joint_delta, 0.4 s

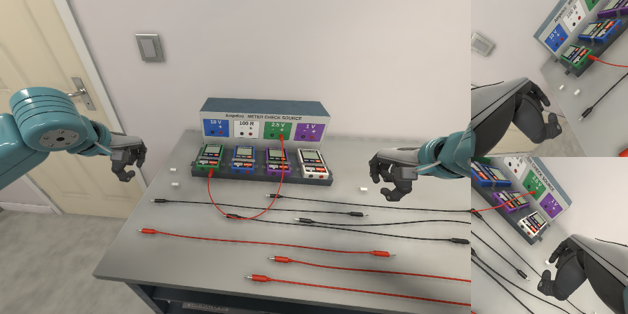R joints 97 67 -72 126 62 -86 56, 504 -290 115, 0 -9 -100, 100 -1 0, 10, tips 17 30 106, 18 65 108, 6 44 75. L joints 71 60 -41 126 56 -97 48, 503 293 114, 0 9 -100, -100 0 0, 9, tips 18 -30 106, 18 -64 108, 6 -43 74. Torso joints 218. Base. Head 6 38. Camera 191 8 424, 79 8 -61, 10 -100 0

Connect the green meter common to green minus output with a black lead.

R501500500501500499501501t500500500i500500500m500500501 L500501501501501500500501t500500500i500500500m500500500 B476504500
